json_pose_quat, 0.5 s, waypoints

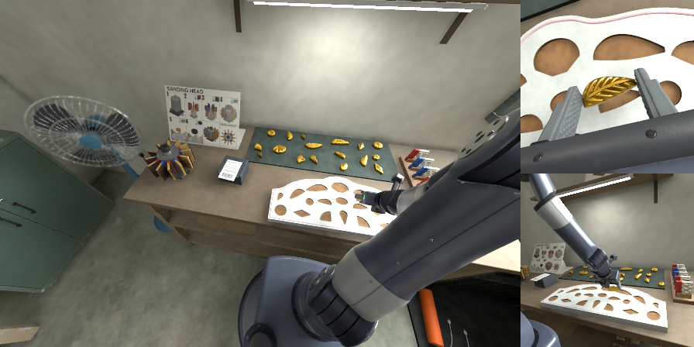R 445 -186 92, 58 0 -82, -1 -100 0, 59. Base. Camera 14 167 707, 60 12 -79, 19 -98 0
{"arm": {"position": [0.445, -0.186, 0.092], "rotation": [0.002, 0.953, -0.002, 0.304], "gripper": 0.059}, "base": [0.000, 0.000, 0.000]}

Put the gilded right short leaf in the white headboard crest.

{"arm": {"position": [0.436, -0.192, 0.078], "rotation": [0.003, 0.953, -0.004, 0.302], "gripper": 0.057}}
